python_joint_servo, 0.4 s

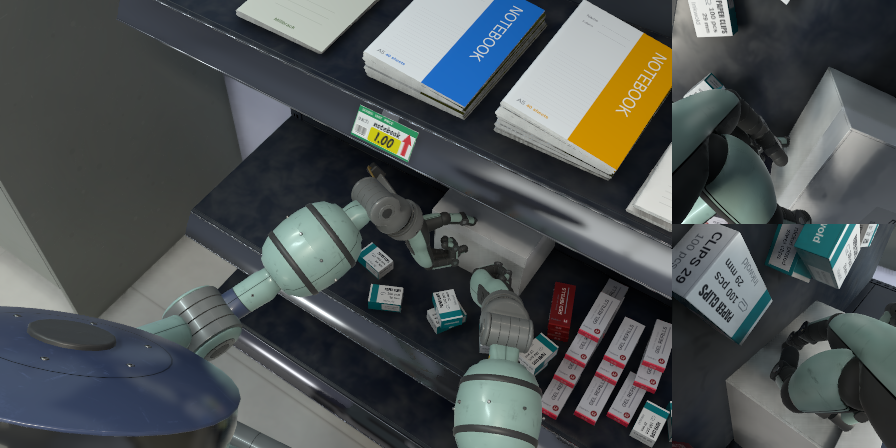R joints 26 14 -18 82 -152 44 81, 704 -190 57, 87 -30 -40, 17 93 -31, 0, tips 33 78 95, 29 112 121, 6 40 64, -10 38 59. L joints 48 -8 -29 61 32 -72 173, 703 -91 126, 70 -65 -29, 34 -5 94, 28, tips 15 -17 124, 15 -76 126, 6 -44 74, -10 -41 66. Torso joints 55. Camera -107 -348 1250, 52 33 -79, 47 -88 -6
right.servo_j([0.451, 0.246, -0.319, 1.440, -2.648, 0.763, 1.409])
right.gripper.move(0.000)
right.move_thumb(0.033, 0.078, 0.095)
right.move_index(0.029, 0.112, 0.121)
right.move_middle(0.006, 0.040, 0.064)
right.move_ring(-0.010, 0.038, 0.059)
left.servo_j([0.843, -0.136, -0.500, 1.060, 0.553, -1.256, 3.025])
left.gripper.move(0.028)
left.move_thumb(0.015, -0.017, 0.124)
left.move_index(0.015, -0.076, 0.126)
left.move_middle(0.006, -0.044, 0.074)
left.move_ring(-0.010, -0.041, 0.066)
torso.move(0.055)

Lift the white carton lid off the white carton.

right.servo_j([0.453, 0.236, -0.313, 1.426, -2.681, 0.749, 1.419])
right.move_thumb(0.033, 0.079, 0.095)
right.move_index(0.027, 0.102, 0.123)
left.servo_j([0.893, -0.131, -0.538, 0.973, 0.602, -1.199, 3.015])
left.move_thumb(0.015, -0.018, 0.124)
